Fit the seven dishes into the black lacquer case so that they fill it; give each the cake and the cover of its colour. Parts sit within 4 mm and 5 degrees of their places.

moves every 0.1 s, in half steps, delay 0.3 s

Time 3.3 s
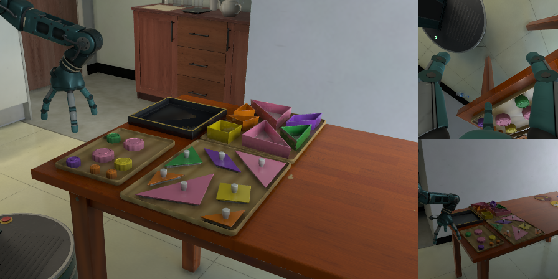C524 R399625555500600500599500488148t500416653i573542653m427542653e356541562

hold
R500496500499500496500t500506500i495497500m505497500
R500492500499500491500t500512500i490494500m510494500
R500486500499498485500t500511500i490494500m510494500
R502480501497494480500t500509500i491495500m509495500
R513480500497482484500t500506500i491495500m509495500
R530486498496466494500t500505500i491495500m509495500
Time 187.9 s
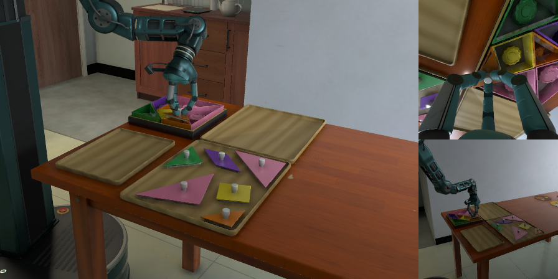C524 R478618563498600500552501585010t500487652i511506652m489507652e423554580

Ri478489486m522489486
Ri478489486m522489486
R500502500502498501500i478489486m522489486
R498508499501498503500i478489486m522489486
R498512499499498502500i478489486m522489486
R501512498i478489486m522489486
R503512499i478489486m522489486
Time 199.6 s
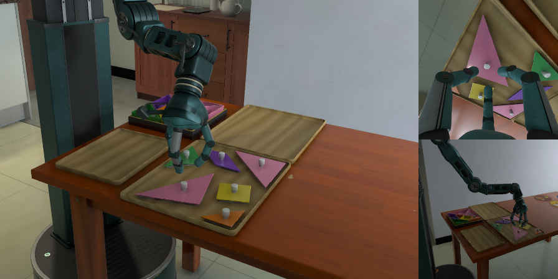C524 R489616472500600501533499594042t500471653i525515652m475515652e453550539

hold
R500504500t500505500i496498500m504498500
R501510498t500506500
R499520497500502500500t500506500i496498500m504497500
R498528495t500506500i496497500m504497500
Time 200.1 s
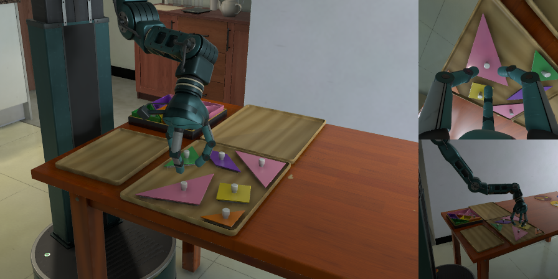C524 R489616472500600500532499595042t500471653i525515652m475515652e453550539

R497536497t500506500i496498500m504498500
R499538497t500506500i496497500m504497500
R500536500t500506500i496497500m504497500
R500532500t500506500i496497500m504497500
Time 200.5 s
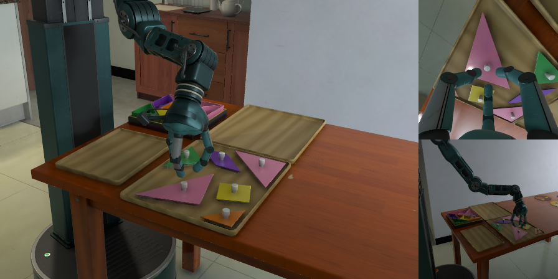C524 R489619472500600501533499594032t500477653i522513652m479512652e454549538

R499524502t500506500i496497500m505497500
R500514500t500501500i495497500m505497500
Ri495497500m505497500
Rt500499499i500500499m505497500
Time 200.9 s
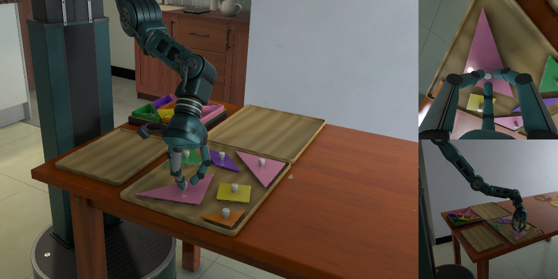C524 R489627471500600501533499594019t500485653i516509653m484509653e456547536

Rt500503499i497499499m502499499
Rt500510495i490494494m509495494
R500502500t500515493i483490490m514492490
Ri483490490m515491490
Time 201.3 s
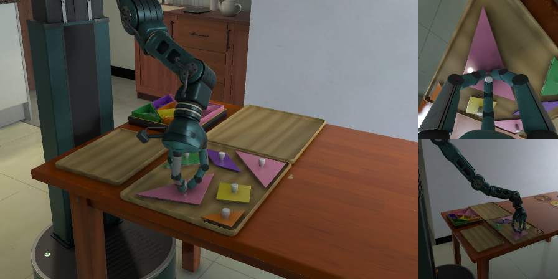C524 R489629471500600500533499594013t500485653i514508653m488507653e456546535

hold
R500490500m514492492e500490500
R500474500e500472500
R501456498i483490490m515491491e500460500
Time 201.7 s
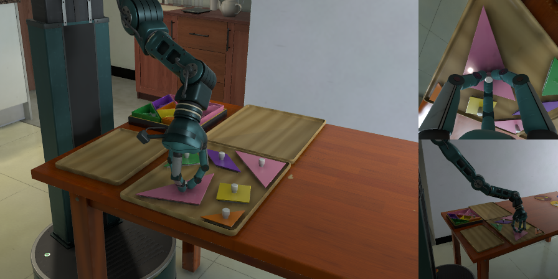C524 R489629471500600501533499594010t500487652i513508652m490506652e456546535

R500450500t500515492i481488488m517490489e499458502
R499456502t500517491i479487486m519489487e500460500
R500472500i478487486m520489487e503472499
Ri478487486m520489486e503490499
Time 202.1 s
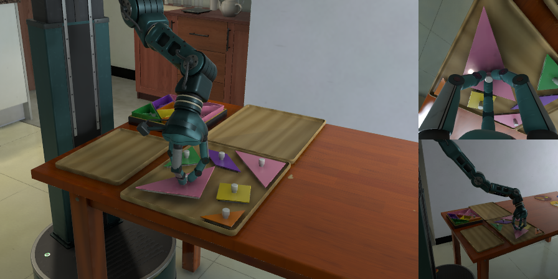C524 R489623471500600501533499594010t500487652i513508652m490506652e456541535

R500498500i478487486
hold
hold
R500496500
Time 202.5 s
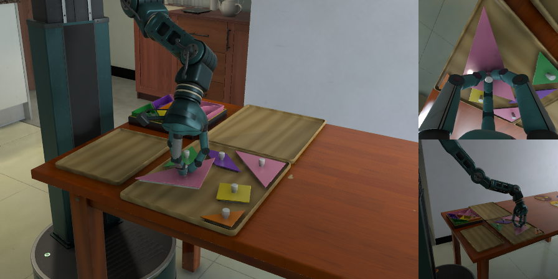C524 R489619471500600501533499594009t500488652i513508652m490506652e456535535

R500492500
R500486500
R499478502
R501470503500502500500
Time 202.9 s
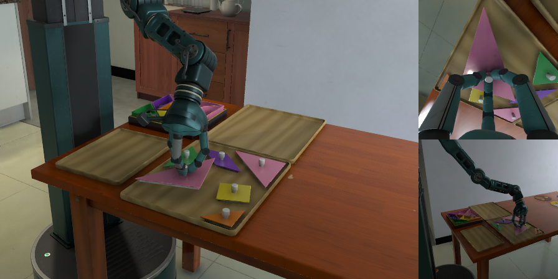C524 R489619471500600501533499594009t500488652i513508652m490506652e456536535

R506474513500510500500
R515486529500524500500
R528494552500538500500
R540496572500554500500
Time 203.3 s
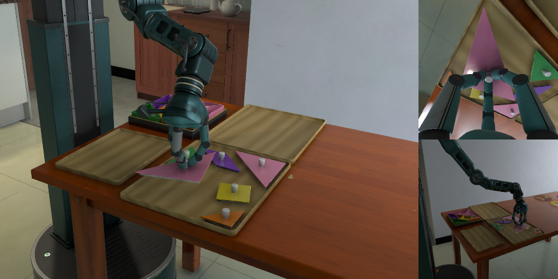C524 R489614471501600500535499594009t500488652i513507652m490506652e455537537

R546496585501564498500
R547496589501568498500
R546496591503570499500
R546496591503570499500
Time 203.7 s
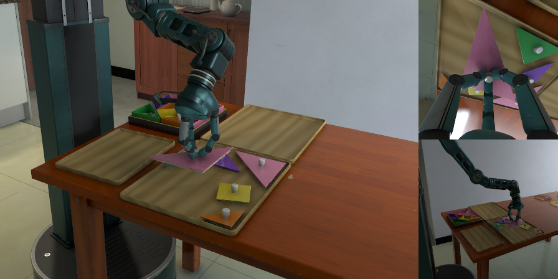C524 R496613484501600500563499578009t500488652i513508652m490506652e459537541

R546496591503570499500i478486486
R544496592503570499500i478486486
R542496591504570499500i478486486
R539498593504572499500i478486486m520489487
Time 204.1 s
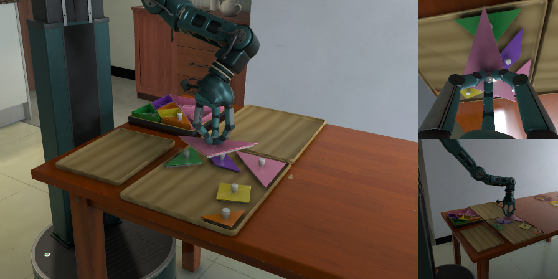C524 R506613503503600499593498536009t500488652i513508652m490506652e468534545

R538496590504572499500i478486485m520489487
R535498591504572499500i478486485m520489487
R531498592504574501500i478486485m520489486
R526500594504574501500i478486485m520489486
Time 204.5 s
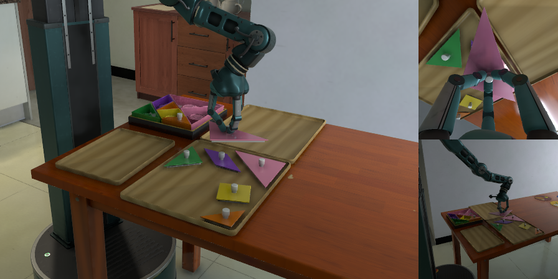C524 R515613523502600499599498485009t500488652i513507653m490506652e477529548

R517500595503572499500t501517491i478486485m520489487
R503500599503570499500t501517491i478486485m520489487
R479500599503566499500t501517491i478486485m520490487
R451498595503556499500t501517491i478486485m520490487
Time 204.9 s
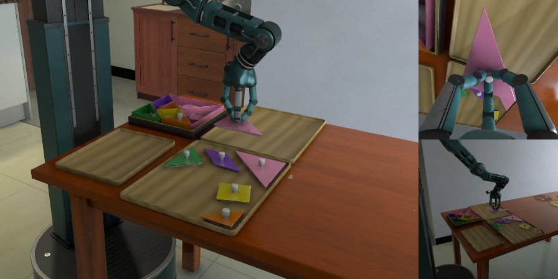C524 R522613542500600499577499436009t500488652i513507653m490506652e479529553

R427498591503546499500t501517491i478486485m520490487
R412498585503538499500t501517491i478486485m520490487
R407500577503532499500t501517491i478485485m520490487
R411502566501526498500t501517491i478485485m520490487
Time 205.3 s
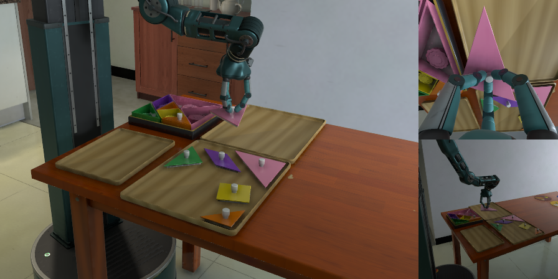C524 R516613563500600499542499409009t500488652i513507653m490506652e464543564

R429508551500518500500t501517491i478485485m520490487
R457516531502510501500t501517491i478485485m520490487
R480518514t501517491i478485485m520490487
R494514504500502500500t501517491i478485485m520490487
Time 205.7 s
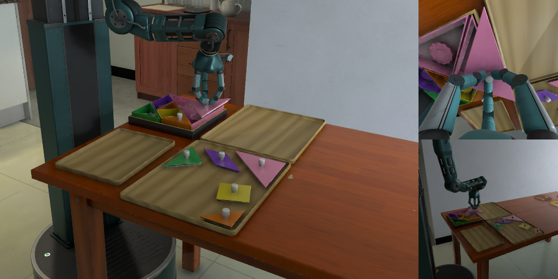C524 R497614579500600499521499402009t500488652i513507653m490506652e438553574

R500508500t501517491i478485485m520490487
Rt501517491i478485485m520490487
Rt501517491i478485485m520490487
Rt501517491i478485485m520490487
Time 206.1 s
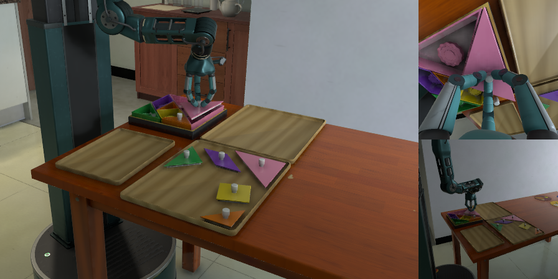C524 R493618582500600499517499401009t500488652i513507653m490506652e431554575

Rt501517491i478485485m520490487
R500498500t501517491i478485485m520490487
R500500500503500499500t501517491i478485485m520490487
R500504500t501517491i478485485m520490487
R499508497503498499500t501517491i478485485m520490487
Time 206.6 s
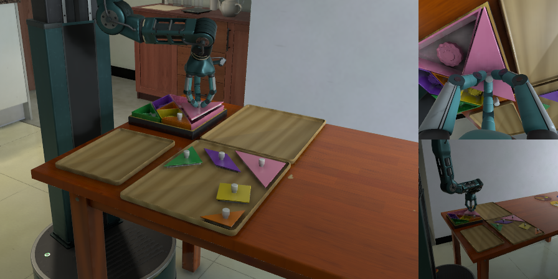C524 R493618582500600499517499402009t500488652i513507653m490506652e431554575

R499510497t501517491i478485485m520490487
R499510496t501517491i478485485m520490487
R499508496t501517491i478485485m520490487
R501506498500498500500t501517491i478485485m520490487
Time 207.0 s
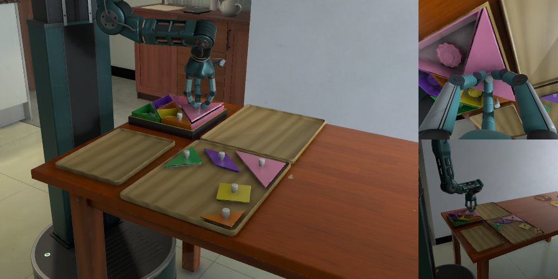C524 R493619582501600501518501402009t500488652i513507653m490506652e431554575

Rt501517491i478485485m520490487
Rt501517491i479485485m520490487
Rt501517491i479485485m520490487
Rt501517491i479485485m520490487
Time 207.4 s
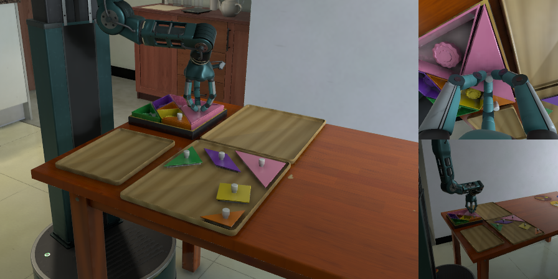C524 R493621581501600501518501402009t500488652i513507653m490506652e431553575

Rt501517491i479485485m520490487
R500502500t501510495i488491492m512494493
Rt500501500i499499500m501499500
Rt500499500i501500500m499500500
Rt500498500i501501500m499501500
R499502497t500498499i501501499m498501499
R499498497t500498500i502501500m498501500
R500492500t500492500i507504500m493504500
R500486500t500487500i511506500m488507501
R500484500t500488500i509505500
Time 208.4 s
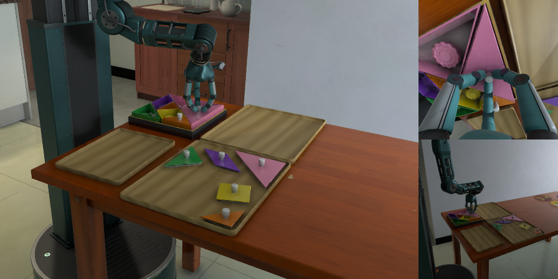C524 R493622581501600501519501402014t500485653i515509653m488507652e431553575

R499480496500502500500
R498482482500506500500
R499490461500512500500
R496498435500518500500
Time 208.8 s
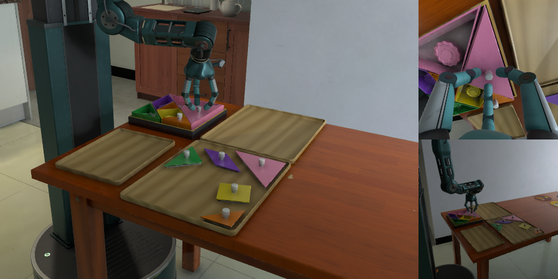C524 R492619581501600501519501402036t500473653i524514652m478513653e431554575

R495500407500526500500
R495500390499530502500
R495500383499532502500
R493500383497532501500
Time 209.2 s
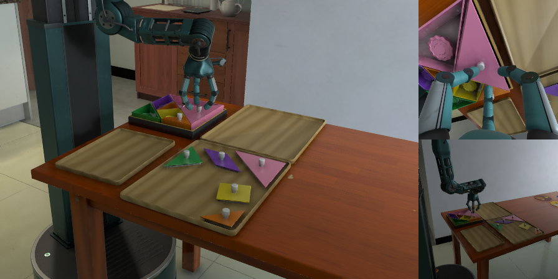C524 R492617575501600501513501401041t500471653i525515653m475514653e430554574

R491500382497532501500
R493500383497534501500
R493500383497534501500
R493504389497530501500
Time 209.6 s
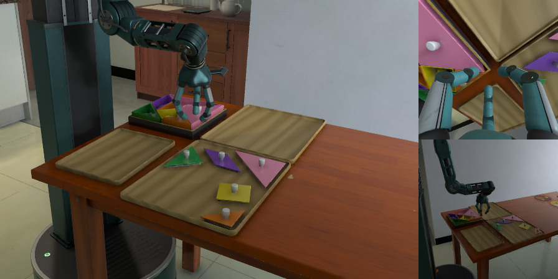C524 R490617549501600502487502401041t500471653i526515653m475514653e434553569

R494508404497526501500
R496514428497520501500
R498520459500512500500
R500520483500506500500
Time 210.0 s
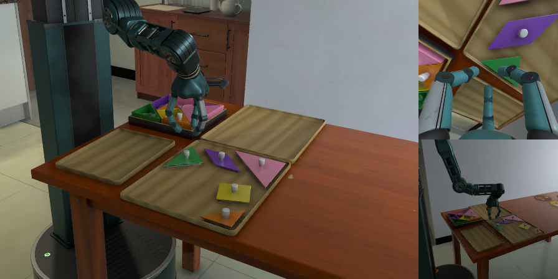C524 R488617524500600501464501407041t500471653i526515653m475514653e440550557

R501514496
hold
R500502500
hold
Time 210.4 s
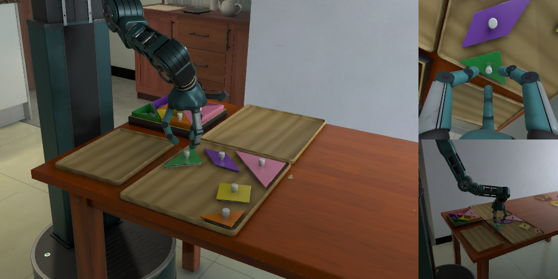C524 R487621513500600501454501411041t500471653i526515653m475514653e442547549

hold
hold
R501502503t500506500i495497500m505497500
R501508503
R499516502t500506500i495497500m505497500
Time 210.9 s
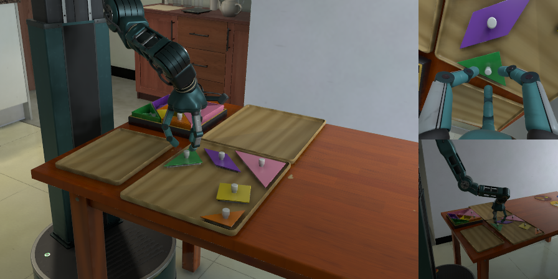C524 R487622513500600501454501411041t500471653i526515653m475514653e442547549

R500522500498500499500t500506500i495497500m505497500
R500526500t500506500i495497500m505497500
R501526498t500506500i495497500m505497500
R501518498t500506500i495497500m506497500
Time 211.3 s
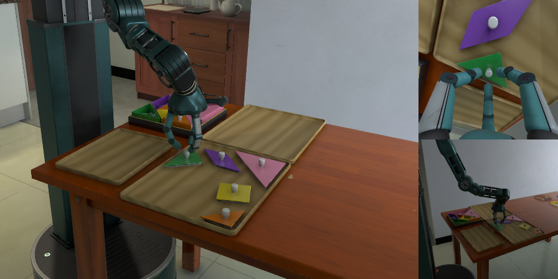C524 R487624514500600501454501411030t500477653i521512653m480511653e443547549

R500510500t500506500i495497500m506497500
R500504500t500506500i495497500m506497500
Rt500501499i495497499m501499499
Rt500504498i496497498m506497497
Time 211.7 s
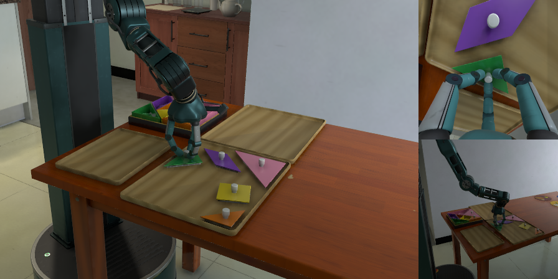C524 R487629513500600500454500411016t500485653i515509653m486508653e444546548

Rt500511494i488493492m514492491
Rt500514493i484491490m518489489
hold
hold
